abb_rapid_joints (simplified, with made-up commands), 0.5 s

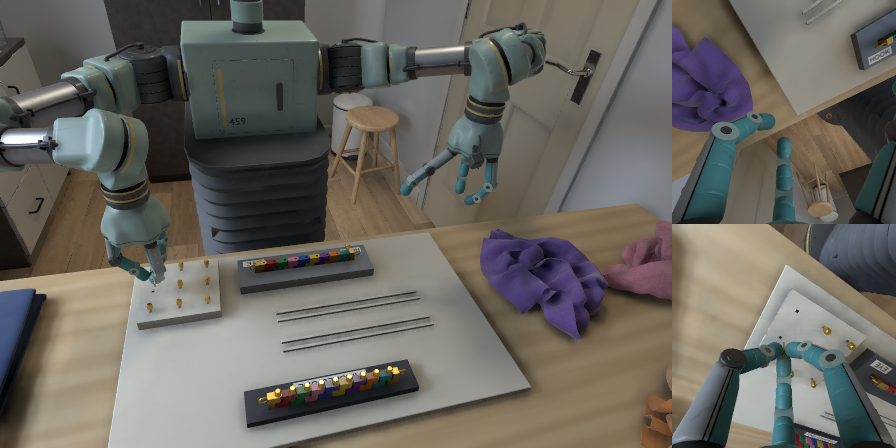R joints 90 48 -82 118 -127 120 119, 433 -221 74, 0 0 -100, 1 100 0, 5, tips 0 -10 146, 9 5 146, -9 5 146. L joints 115 62 -98 111 -116 122 -83, 427 333 162, 0 0 -100, -1 -100 0, 86, tips 0 111 126, 18 -10 146, -18 -10 147. Torso joints 243. Base. Camera 987 -84 584, -75 24 -62, 26 96 6
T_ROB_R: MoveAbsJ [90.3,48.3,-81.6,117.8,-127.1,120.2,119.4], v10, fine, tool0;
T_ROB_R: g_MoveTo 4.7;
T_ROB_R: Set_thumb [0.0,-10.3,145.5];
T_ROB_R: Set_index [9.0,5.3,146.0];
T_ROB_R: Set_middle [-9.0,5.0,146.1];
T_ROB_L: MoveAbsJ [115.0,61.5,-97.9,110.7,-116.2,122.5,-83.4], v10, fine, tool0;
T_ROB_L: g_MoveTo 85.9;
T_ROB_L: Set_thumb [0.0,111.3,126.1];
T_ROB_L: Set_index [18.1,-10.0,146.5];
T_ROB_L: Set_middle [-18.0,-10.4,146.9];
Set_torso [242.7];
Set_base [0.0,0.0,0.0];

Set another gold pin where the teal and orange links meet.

T_ROB_R: MoveAbsJ [91.7,28.4,-79.3,113.2,-127.6,124.2,132.6], v300, fine, tool0;
T_ROB_R: g_MoveTo 0.0;
T_ROB_R: Set_thumb [0.0,-4.8,142.8];
T_ROB_R: Set_index [1.7,1.2,141.7];
T_ROB_R: Set_middle [-1.1,1.0,142.0];
T_ROB_L: g_MoveTo 86.0;
T_ROB_L: Set_thumb [0.0,112.6,125.4];
T_ROB_L: Set_index [19.0,-10.2,146.7];
T_ROB_L: Set_middle [-19.0,-10.4,147.5];
